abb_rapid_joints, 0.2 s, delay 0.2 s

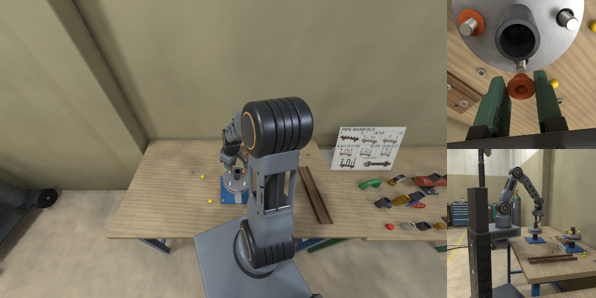R joints 8 15 126 1 39 139, 412 -49 1012, 0 1 -100, -53 85 1, 27. Torso joints 583. Base. Head -21 48. Camera 14 138 1610, 63 -24 -74, -36 -93 0
MoveAbsJ [8.2,15.2,126.0,0.7,39.0,139.3], vmax, fine, tool0;
g_MoveTo 26.8;
Set_torso [583.4];
Set_base [0.0,0.0,0.0];
Set_head [-20.9,47.7];

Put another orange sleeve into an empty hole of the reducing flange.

MoveAbsJ [8.2,15.6,126.1,0.7,38.4,139.7], vmax, fine, tool0;
g_MoveTo 0.3;
